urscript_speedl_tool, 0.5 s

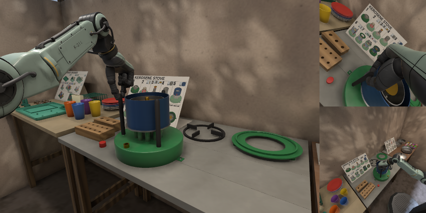R -160 125 699, 0 100 0, 40 0 92, 6, tips 20 38 148, 21 73 150, 9 54 76, -14 51 67. Base. Camera 357, -1 25 97, 100 3 0

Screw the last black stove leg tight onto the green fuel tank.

speedl(in_tool([0.012, -0.032, 0.000, -0.01, 0.01, -0.52]), a=5)
rq_move(235)
set_thumb([0.000, 0.000, 0.000])
set_index([0.000, 0.003, 0.000])
set_middle([0.000, -0.004, 0.008])
set_ring([0.000, -0.004, 0.011])
set_base([0.000, 0.000, 0.000])
